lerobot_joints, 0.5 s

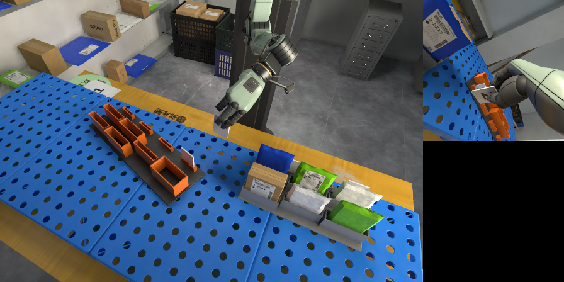R joints -20 -8 121 -47 -77 17, 525 -17 244, 14 -53 -84, 96 -14 25, 0, tips 19 47 148, 30 65 150, 8 64 149, -13 51 68. Torso joints 730. Camera 1048 94 774, -62 -18 -76, -29 96 1
{"j1.pos": -19.9, "j2.pos": -8.0, "j3.pos": 121.0, "j4.pos": -46.9, "j5.pos": -76.6, "j6.pos": 16.9, "grip.pos": 0, "thumb_x.pos": 19.4, "thumb_y.pos": 47.0, "thumb_z.pos": 147.9, "index_x.pos": 30.3, "index_y.pos": 64.7, "index_z.pos": 149.7, "middle_x.pos": 7.6, "middle_y.pos": 64.4, "middle_z.pos": 149.0, "ring_x.pos": -13.5, "ring_y.pos": 50.7, "ring_z.pos": 67.6, "t1.pos": 730.0}

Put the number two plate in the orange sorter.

{"j1.pos": 1.8, "j2.pos": -0.3, "j3.pos": 114.5, "j4.pos": -38.2, "j5.pos": -74.7, "j6.pos": 5.9, "grip.pos": 0, "thumb_x.pos": 22.6, "thumb_y.pos": 70.2, "thumb_z.pos": 137.7, "index_x.pos": 28.0, "index_y.pos": 53.4, "index_z.pos": 145.4, "middle_x.pos": 7.1, "middle_y.pos": 54.7, "middle_z.pos": 143.6, "ring_x.pos": -13.4, "ring_y.pos": 50.7, "ring_z.pos": 67.5, "t1.pos": 730.0}
